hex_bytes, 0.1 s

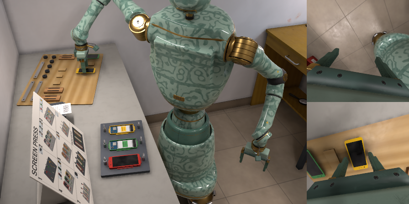R -391 907 1488, 0 100 0, 2 0 -100, 60. L 514 1216 1037, 0 100 -1, -87 0 49, 110. Base. Camera 1744, 0 61 79, 100 0 0

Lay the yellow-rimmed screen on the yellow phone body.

802801826800800800740800800800800800800000800800800
